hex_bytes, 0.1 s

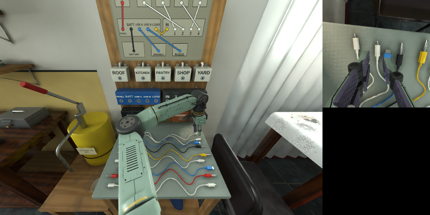R 234 496 493, 17 98 2, 10 0 -99, 23. Base. Head 0 33. Camera 578, 0 54 84, 100 0 0

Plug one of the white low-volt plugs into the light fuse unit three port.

831805859800800800CE8800800800800800
